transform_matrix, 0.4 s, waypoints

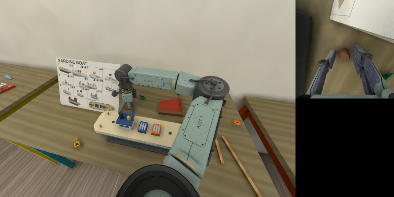R 641 217 827, 0 0 -100, 95 31 0, 43. Base. Head 12 44. Camera 236 17 1334, 70 15 -70, 21 -98 0
matrix: -0.314 0.949 -0.004 0.641 0.949 0.314 0.002 0.217 0.003 -0.003 -1.000 0.827; gripper: 0.043
base: 0.000 0.000 0.000
head: 0.211 0.769

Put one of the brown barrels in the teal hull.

gripper: 0.000
